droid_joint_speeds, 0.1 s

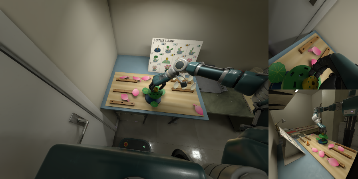R joints 86 50 -108 96 122 -53 -75, 479 -113 144, 2 0 -100, -22 98 0, 38, tips 14 20 125, 23 73 125, 7 73 126, -10 41 66, -21 40 59. Torso joints 796. Base. Head 7 58. Camera 122 3 683, 53 6 -85, 11 -99 0

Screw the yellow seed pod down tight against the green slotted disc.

[0.00, -0.62, 0.05, -0.67, 0.08, -1.35, -1.75, 0.60, 0.000, 0.000, 0.000, 0.000, 0.000, 0.000, 0.000, 0.000, 0.000, 0.000, 0.000, 0.000, 0.000, 0.000, 0.000, -0.002, 0.000, 0.000, 0.00, 0.00, 0.00]
